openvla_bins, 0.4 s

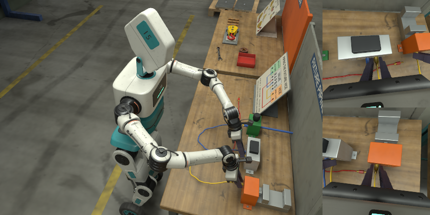R 393 377 1383, 41 66 63, -27 74 -61, 21. L 445 255 1517, 32 87 37, -27 46 -85, 21. Base. Camera 1270, -1 -74 -67

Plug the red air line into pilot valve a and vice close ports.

113 97 111 127 148 149 73 118 73 134 131 107 113 73 128 128 128
